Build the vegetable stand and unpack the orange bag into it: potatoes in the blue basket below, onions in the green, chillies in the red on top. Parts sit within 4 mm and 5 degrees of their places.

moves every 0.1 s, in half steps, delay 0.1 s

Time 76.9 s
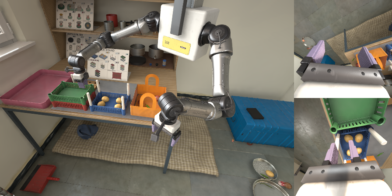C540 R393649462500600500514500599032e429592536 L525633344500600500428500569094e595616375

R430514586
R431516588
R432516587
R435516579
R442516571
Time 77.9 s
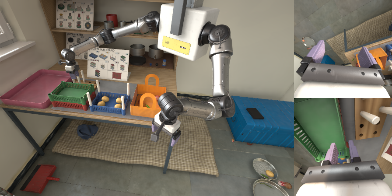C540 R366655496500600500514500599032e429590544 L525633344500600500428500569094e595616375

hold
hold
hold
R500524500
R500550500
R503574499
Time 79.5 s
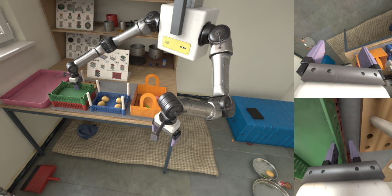C540 R366680495500600500513500599032e433601529 L525633344500600500428500569094e595616375

hold
hold
hold
hold
hold
hold
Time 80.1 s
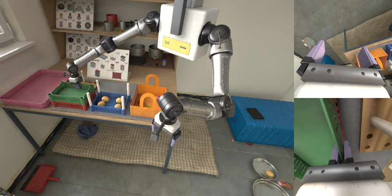C540 R366680495500600500513500599003e433601529 L525633344500600500428500569094e595616375

hold
hold
hold
R498478499e493484519
R498452499
R493420501
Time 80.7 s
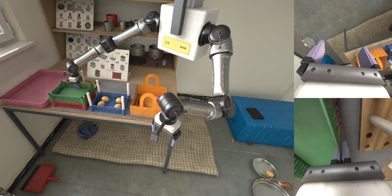C540 R366676495500600501513499599003e432598532 L525633344500600500428500569094e595616375

R491402500
R496392500
R508394497
R537412494
R568438489
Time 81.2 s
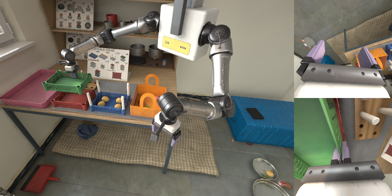C540 R370649495499600500513500599003e429587547 L525633344500600500428500569094e595616375

R593468489
R603486487e511480559
R606496484
R606498484
R606500484
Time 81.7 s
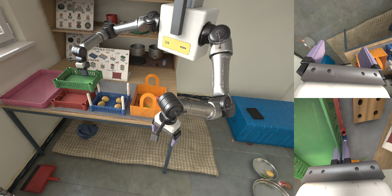C540 R394647492499600501513499599003e432583562 L525633344500600500428500569094e595616375

R606500484
R606498486
R606498486
R606498484
R605500483
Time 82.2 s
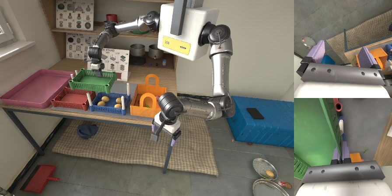C540 R422647488500600501513500599003e434583567 L525633344500600500428500569094e595616375

R595502485
R582506488
R555514492
R530520495
R513514497
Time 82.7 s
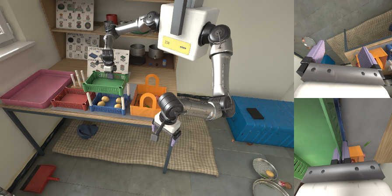C540 R440650486500600501513499599003e435587565 L525633344500600500428500569094e595616375

R503504499497500501500
hold
hold
hold
R499502497
R501506498497502501500
